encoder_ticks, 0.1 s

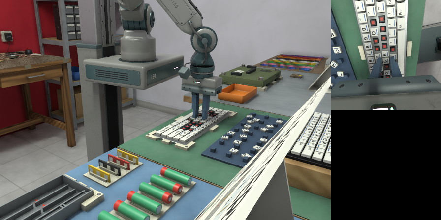R joints -109 -53 -130 121 -67 41 122, 427 -217 28, 1 1 -100, -99 12 -1, 20. Torso joints 524. Base. Camera 712 -972 324, -45 83 -33, 88 48 1
810,1444,570,3421,1285,2515,3435,20,524,0,0,2048

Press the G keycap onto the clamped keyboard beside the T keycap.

815,1450,578,3422,1293,2519,3430,20,524,0,0,2048
